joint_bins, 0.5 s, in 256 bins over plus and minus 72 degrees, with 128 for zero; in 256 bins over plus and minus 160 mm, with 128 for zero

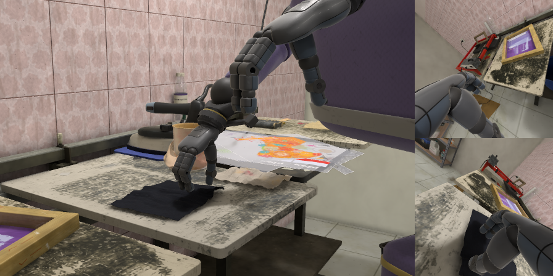R joints -30 53 -9 103 42 -22 0, 279 -395 42, 2 1 -100, 95 32 2, 48, tips 17 8 106, 26 72 107, 7 72 107. L joints 44 10 -75 119 8 -111 78, 349 -10 252, 0 0 -100, -100 0 0, 83, tips 17 11 104, 26 -92 107, 7 -92 107. Torso joints 484. Camera 640 399 299, -43 -89 -19, -90 43 0

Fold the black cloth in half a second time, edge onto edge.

158 132 105 115 146 127 114 95 128 132 128 128 123 128 128 123 128 128 128 128 128 128 128 128 255 128 128 128 128 128 128 128 128 128 128
